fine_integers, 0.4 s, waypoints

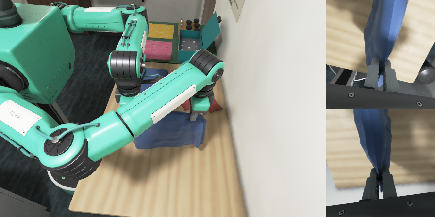R 713 -191 308, 0 0 -100, -10 100 0, 7. L 509 -210 308, 0 0 -100, 9 -100 0, 8. Base. Camera 630 -578 804, -4 63 -77, 100 9 3
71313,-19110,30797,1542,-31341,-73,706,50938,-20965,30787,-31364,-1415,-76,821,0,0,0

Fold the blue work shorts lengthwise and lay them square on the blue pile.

71517,-19167,30684,1537,-31367,-88,445,51053,-21043,30704,-31373,-1417,-47,481,-1558,738,-1
